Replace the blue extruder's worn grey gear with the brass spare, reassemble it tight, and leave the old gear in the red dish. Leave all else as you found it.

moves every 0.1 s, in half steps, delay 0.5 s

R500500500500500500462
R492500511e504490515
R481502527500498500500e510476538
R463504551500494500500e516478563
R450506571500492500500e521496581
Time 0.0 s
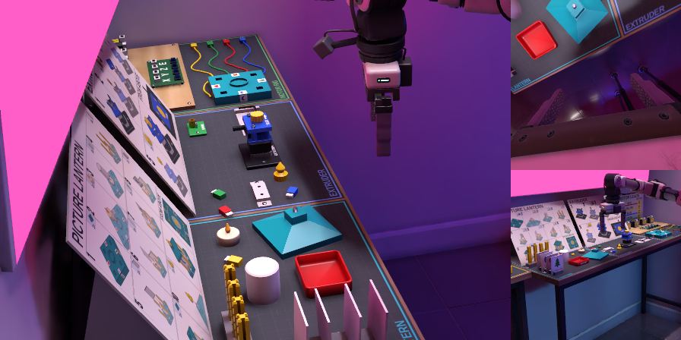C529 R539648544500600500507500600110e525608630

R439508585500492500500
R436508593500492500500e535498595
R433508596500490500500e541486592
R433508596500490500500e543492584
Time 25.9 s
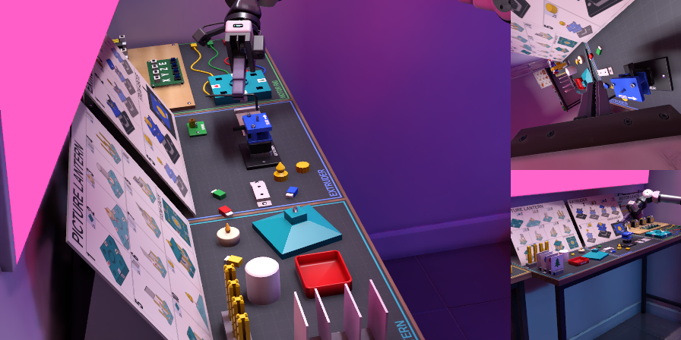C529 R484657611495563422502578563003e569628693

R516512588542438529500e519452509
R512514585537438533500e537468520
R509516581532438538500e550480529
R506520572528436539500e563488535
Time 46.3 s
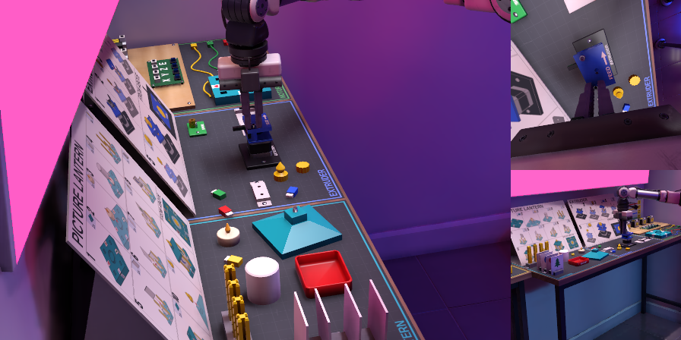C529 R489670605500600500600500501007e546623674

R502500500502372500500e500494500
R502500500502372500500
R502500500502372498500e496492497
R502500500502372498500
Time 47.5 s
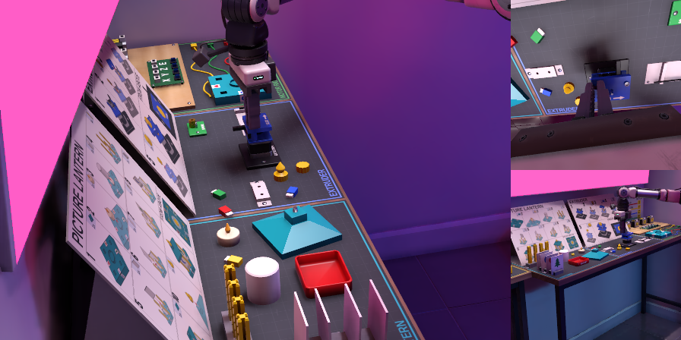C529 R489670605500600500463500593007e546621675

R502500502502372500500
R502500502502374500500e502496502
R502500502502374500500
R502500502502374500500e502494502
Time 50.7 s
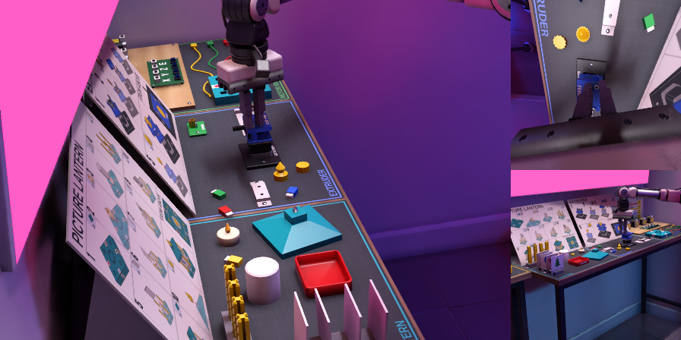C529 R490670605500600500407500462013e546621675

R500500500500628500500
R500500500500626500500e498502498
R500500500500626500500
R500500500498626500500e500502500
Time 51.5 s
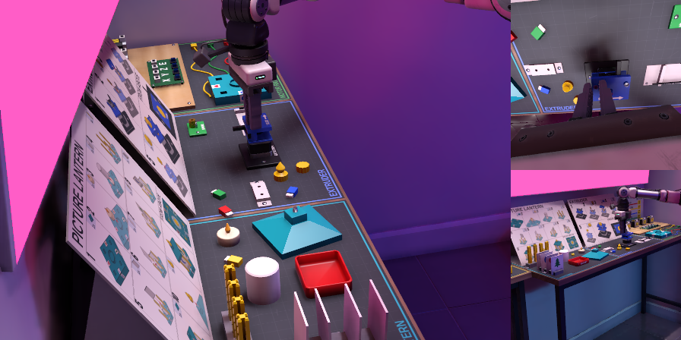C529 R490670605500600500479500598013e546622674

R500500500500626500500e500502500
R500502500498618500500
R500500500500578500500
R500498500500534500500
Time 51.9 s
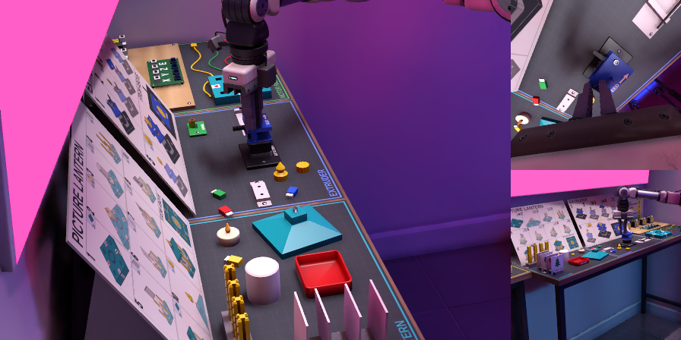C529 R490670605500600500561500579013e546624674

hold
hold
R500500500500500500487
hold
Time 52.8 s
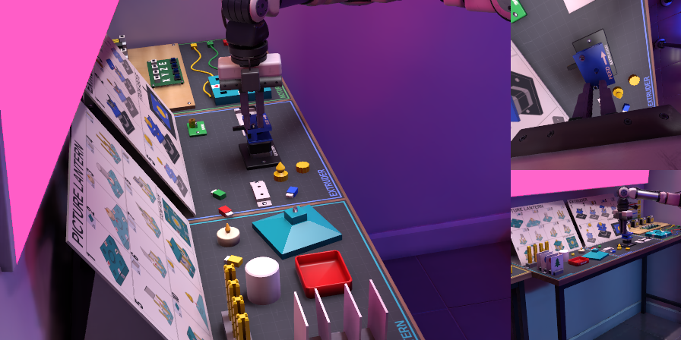C529 R490670605500600500600500501013e545626674

R502500500500380500500
R502500500500374500500e500484502
R502500500502372500500
R502500500502372500500
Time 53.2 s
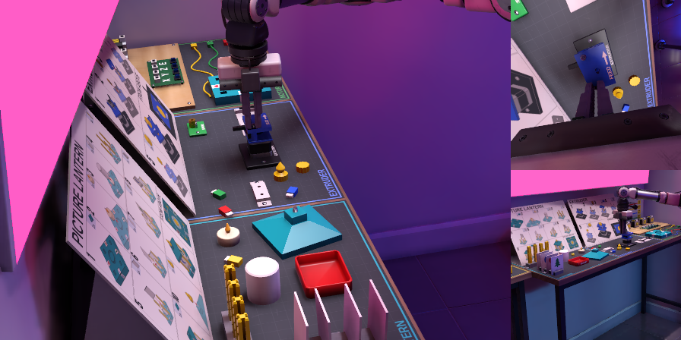C529 R489670605500600500600500506007e545626674

R502500500502372498500e500494500
R502500500502372498500
R502500502502372500500e502490502
R502500502500372500500
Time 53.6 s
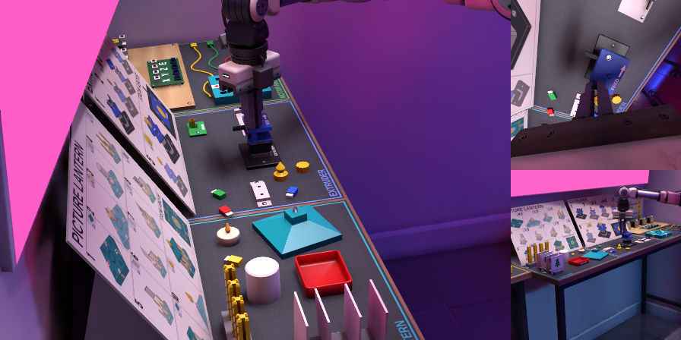C529 R490670605500600499566501576007e546624674

R502500502500372498500e500488502
R502500500502372498500
R502500500502374500500
R502500502502374500500e502492502
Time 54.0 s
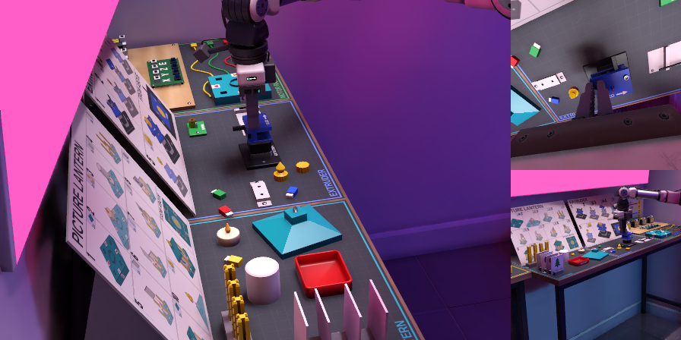C529 R490670605500600500484500599007e546623674

R502500502500374500500
R502500502502372500500
R502500502502372500500e502494502
R502500502502372500500
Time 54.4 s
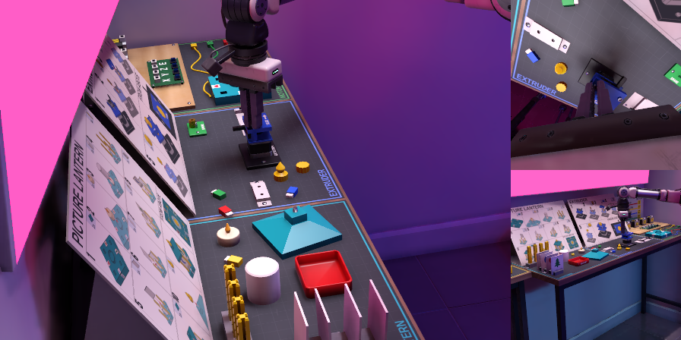C529 R490670605500600500414500551007e546622675

R502500502502374500500
R502500502502374500500e502494502
R502500502502372500500
R504500503502372500500
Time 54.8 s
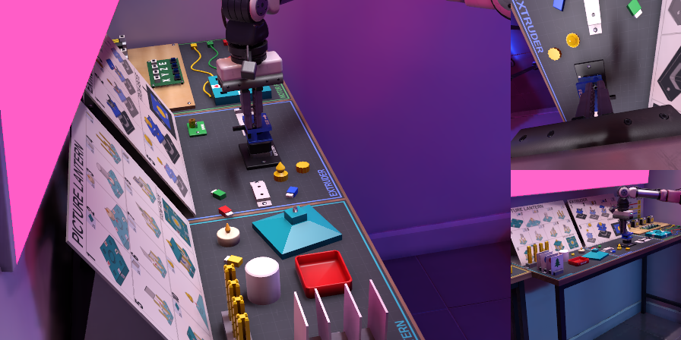C529 R489670605500600499406499467007e546621675

R504500503502374500500e498494500
R504500503502382498500
R504500503502422498500
R504500503502466498500
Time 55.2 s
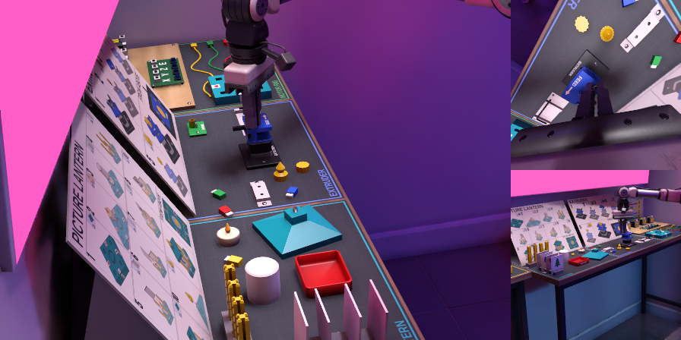C529 R489670605499600499465499406007e546620675

hold
hold
R504500503500500498510
R504500503500500498506
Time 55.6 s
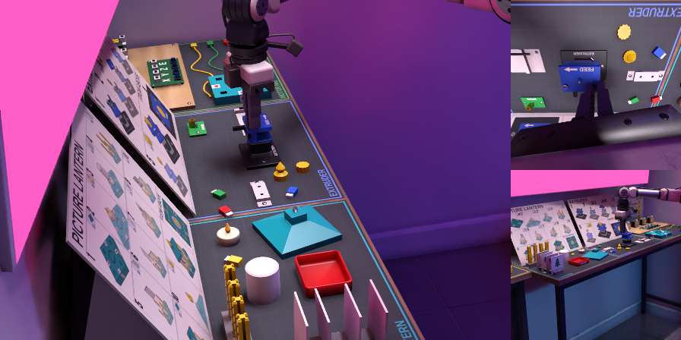C529 R489670605499600499545500411007e546620675

hold
hold
hold
hold
R498500500500508500500
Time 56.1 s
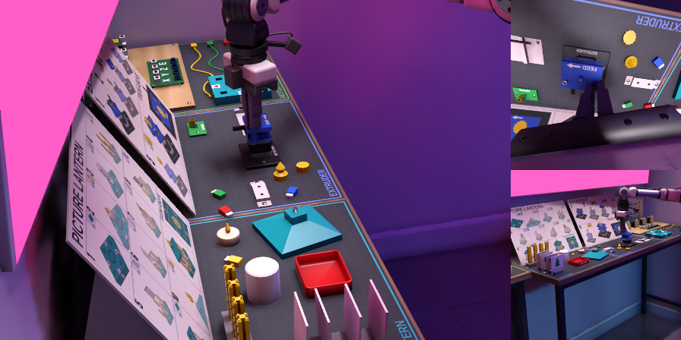C529 R489670605499600499551500414007e546620675

R498500500500548500500
R500500500500594500500e500502500
R500500500500620500500
R500498500500626500500e500500500
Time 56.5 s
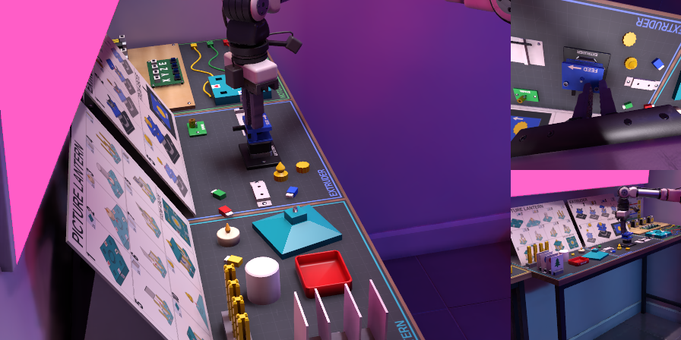C529 R490670606500600500551500414013e546620675

R500500500500628500500
R500500500500628500500e500498500
R500500498500626500500
R500500498500626500500e502496502
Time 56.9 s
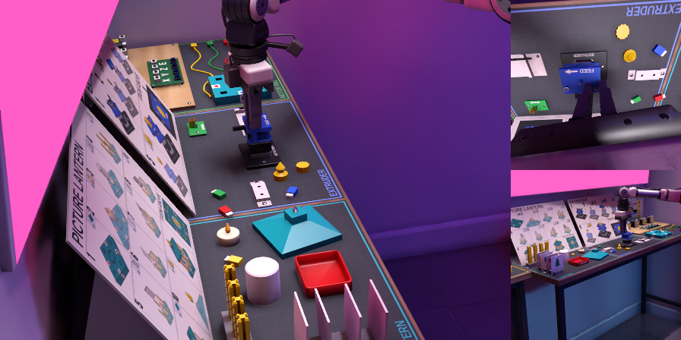C529 R490670606500600500523500403013e546620675

R500500498498626500500
R500500502498626500500e500500500
R500500500500626500500
R500500500500628498500e500500500
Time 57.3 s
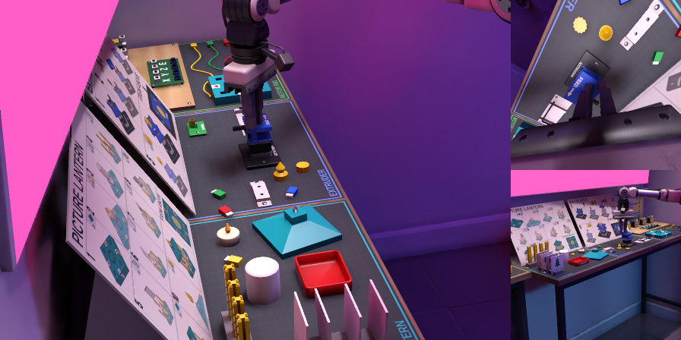C529 R490670606500600500440500420013e546621675

R500500498500628500500
R500500500500626500500e500502500
R500502500498626500500
R498500500498626500500e500502500
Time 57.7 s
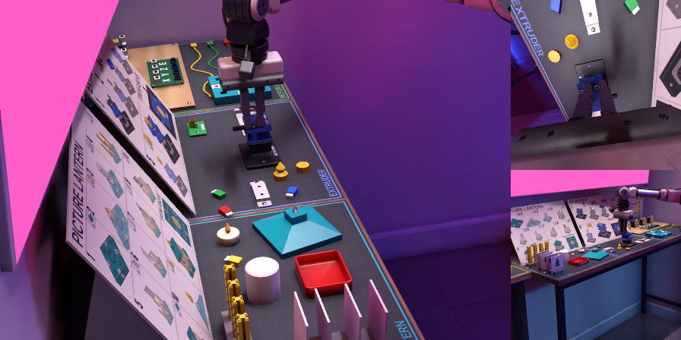C529 R490670605500600500400500494013e546621675

R500500500500628500500
R500500500500626500500e500500500
R500502500500626500500
R500500500498626500500e500500500
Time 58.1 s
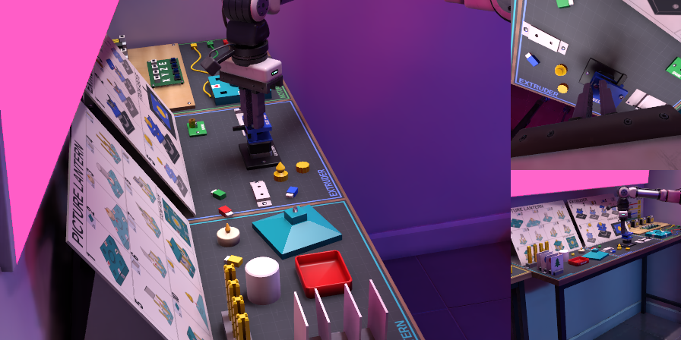C529 R490670605500600500431500573013e546621675

R500500500498628500500
R500500500500628500500
R500500500500626500500e498504498
R500500500500618500500
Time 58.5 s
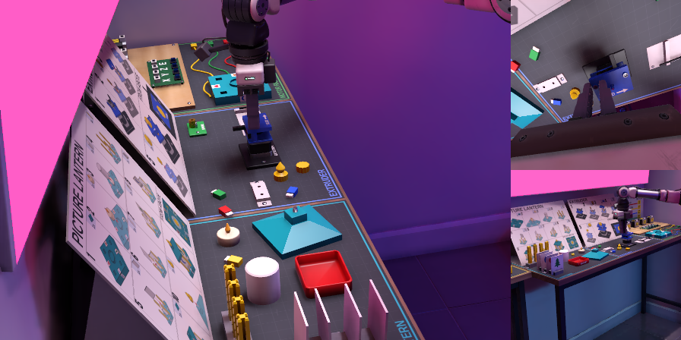C529 R490670605500600500512500599013e546622674

R500500502500578500500
R500500500500534500500
hold
hold
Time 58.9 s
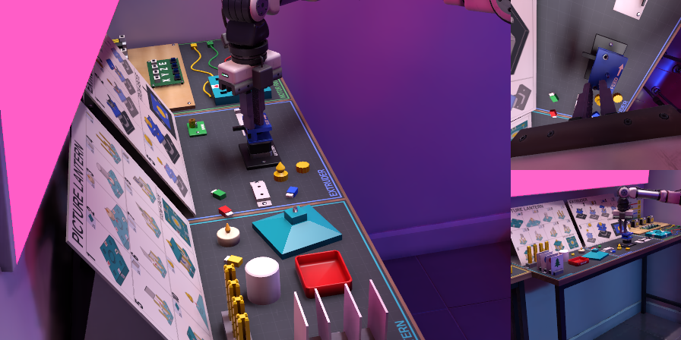C529 R490670605500600500584500555013e546623674

hold
R500500500500500500487
hold
hold
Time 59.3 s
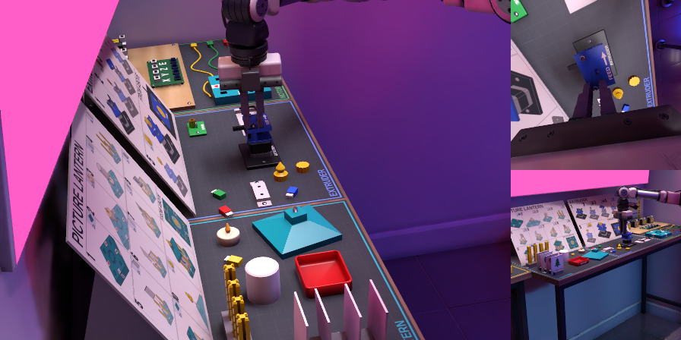C529 R490670605500600500600500501013e545624674

hold
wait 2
R502500500500474500500
R502500500500430500500e502494502
R502500500500396498500
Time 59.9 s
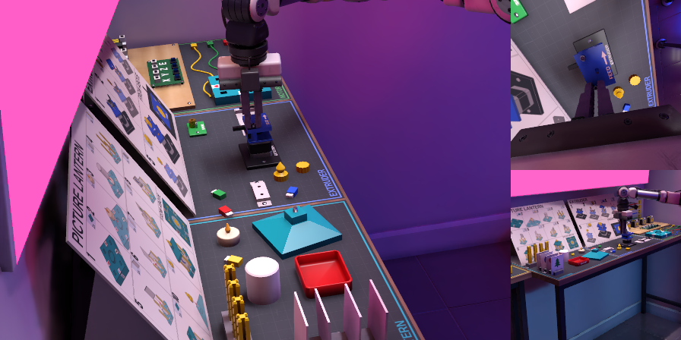C529 R489670605500600500600500501007e545624674

R502500500500382498500e502492502
R502500500500378500500
R502500500500378500500e502494502
R502500500502378500500
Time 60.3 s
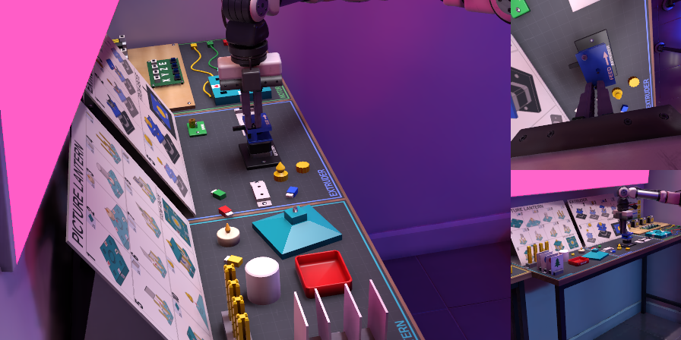C529 R489670605499600500599501512007e545624674

R502500500502380498500e498490500
R502500500502380498500
R502500500502378498500e502494502
R502500502500378500500
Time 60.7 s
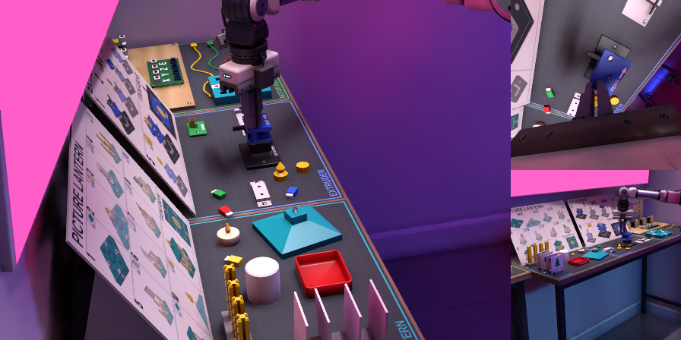C529 R489670605499600499561501580007e546623674

R502500502500378500500e502492502
R502500502502380500500
R502500502502380500500
R502500502502380500500e502494502
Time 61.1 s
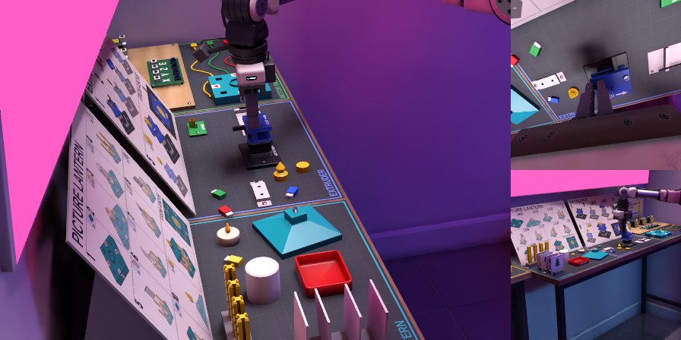C529 R489670605500600500483500599007e545622674

R502498502502378500500
R502498502502378500500
R502498502502378500500e502496502
R502498502502380500500
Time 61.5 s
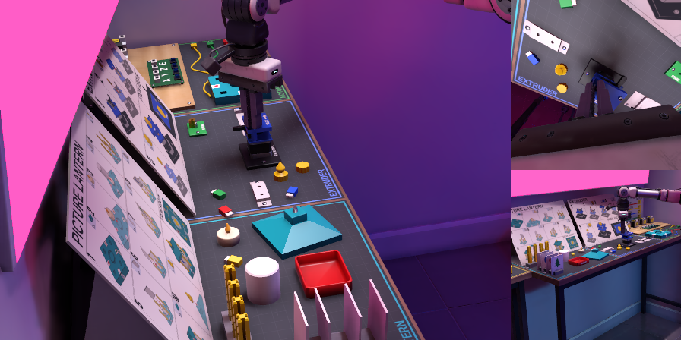C529 R489670605500600500416500554007e546621675

R502498502502380500500e502492502
R502498502502380500500
R502498502502378500500
R502500502502380500500e502496502
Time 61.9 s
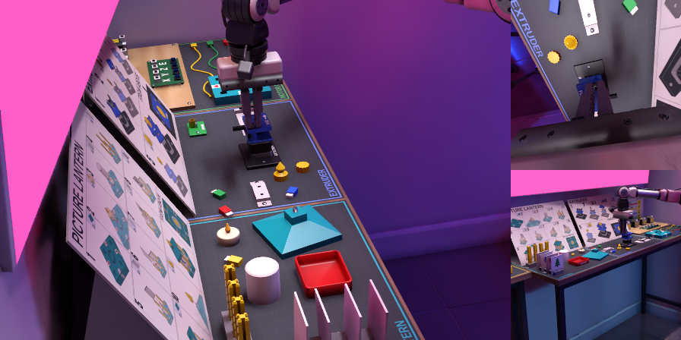C529 R489670605500600499403499474007e546621675

R502500502502380500500
R502500502500404498500
R502500502500448498500
hold
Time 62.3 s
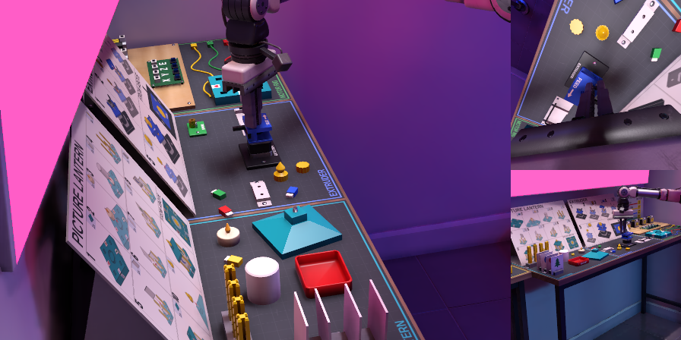C529 R490669605499600499453499412007e546620675

R502500502502498500500
hold
R502498502
R502490502
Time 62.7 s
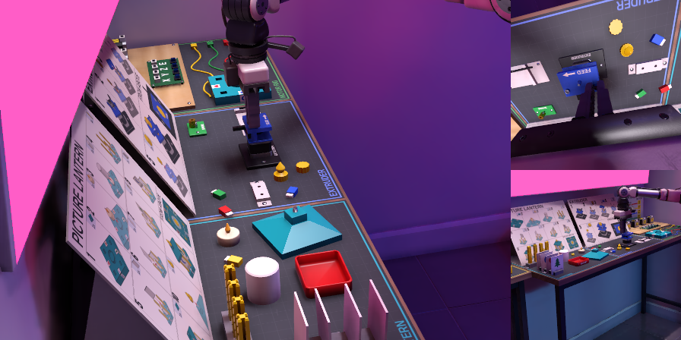C529 R490669605500600499523499403007e546620675

R502480502
R502472500e498480502
R501472494e496480497
R500476474500504500500e488486486
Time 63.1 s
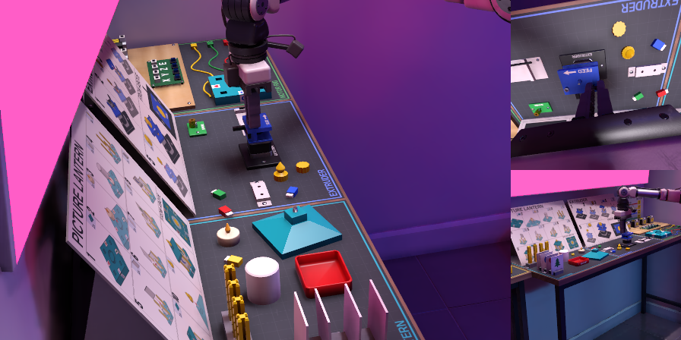C529 R490669605500600500526500403007e546620675

R502484450500506500500e475492469
R505510420500508500500e463502453
R506532402500506500500e457508440
R508546390500506500500
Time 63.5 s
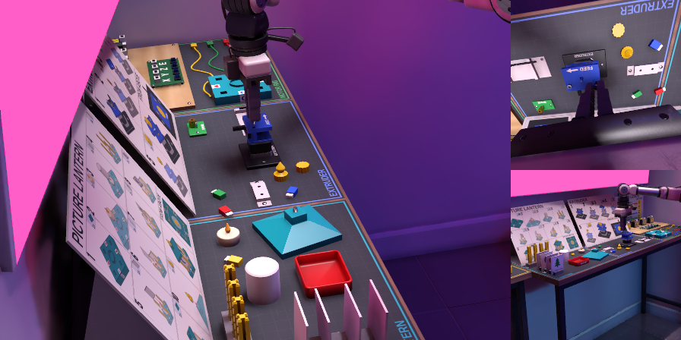C529 R490666606500600500526500403007e546618675

R508546394500508500500
R507552410498508500500
R505556436498506502500
R502550466e491520478
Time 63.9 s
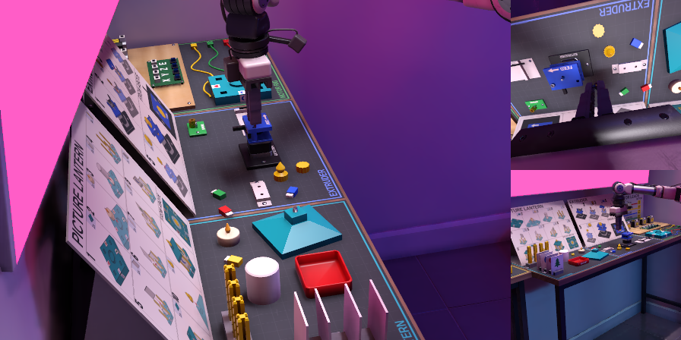C529 R491665594500600500522500402007e541616669

R500538486500502500500
R500524500500502500500
R500516500
hold
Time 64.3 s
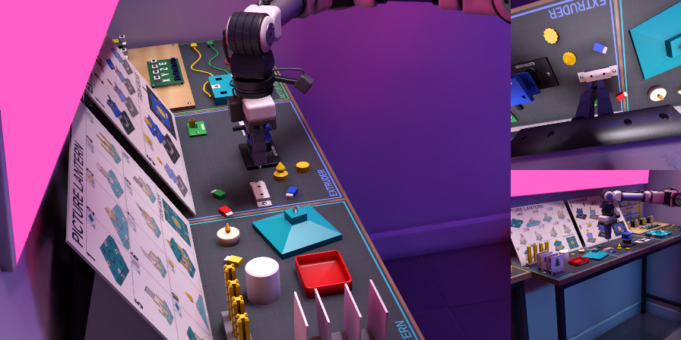C529 R492675574501600500517500401007e533621655

hold
hold
R502508502
R500514502
